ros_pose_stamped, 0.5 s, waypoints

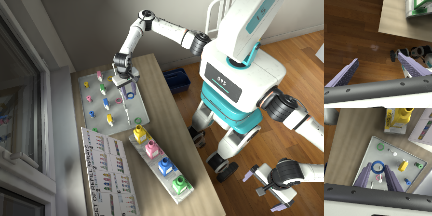R 433 -351 211, 0 -1 -100, 100 -3 0, 43. L 300 410 253, 0 0 -100, 0 -100 0, 128. Base. Camera 717 356 1168, -32 -46 -83, -80 60 -2
right_pose: {position: {x: 0.4329, y: -0.3511, z: 0.2112}, orientation: {x: 0.719, y: 0.695, z: -0.003, w: 0.002}}
right_gripper: {position: 0.0428}
left_pose: {position: {x: 0.3001, y: 0.4095, z: 0.2532}, orientation: {x: -1.000, y: 0.000, z: 0.000, w: 0.000}}
left_gripper: {position: 0.1280}
base: {forward: 0.0000, left: 0.0000, turn_left: 0.000}

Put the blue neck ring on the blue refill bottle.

right_pose: {position: {x: 0.4646, y: -0.1556, z: 0.2253}, orientation: {x: 0.678, y: 0.735, z: -0.002, w: 0.002}}
right_gripper: {position: 0.0329}
left_pose: {position: {x: 0.3001, y: 0.4096, z: 0.2531}, orientation: {x: -1.000, y: 0.000, z: 0.000, w: 0.000}}
